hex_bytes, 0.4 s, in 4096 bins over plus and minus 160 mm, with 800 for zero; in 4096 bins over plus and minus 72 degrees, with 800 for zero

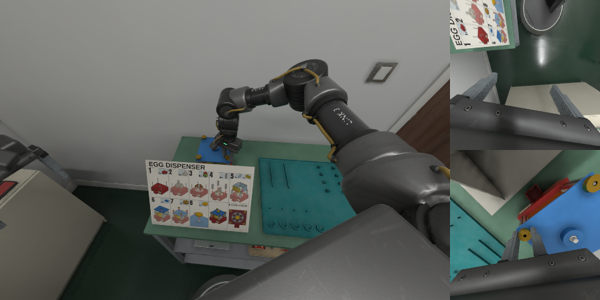R 14 581 502, 0 100 0, -86 0 52, 23. L -403 315 166, 0 100 0, -39 0 -92, 110. Base. Camera 754, 0 73 69, 100 0 0

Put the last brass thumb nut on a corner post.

7FB7FD83D800800800D7D800800800800800800000800800800
